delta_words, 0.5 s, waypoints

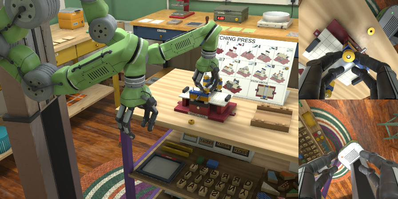R -55 518 872, 0 100 0, -81 0 -59, 48, tips 18 -32 146, 18 32 147, -18 32 146, -18 -32 147. L 220 578 1301, -3 99 11, -97 0 -26, 20, tips 18 18 147, 18 -18 146, -18 -16 145, -18 15 145. Base. Camera 715, -2 43 90, 100 4 0

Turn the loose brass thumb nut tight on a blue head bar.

R right 0 open 1t500499500i500500500m500500500r500500500 L right 18 down 1 near 5 cw 63 close 17t500475488i500531485m500526488r500474488 B500500500
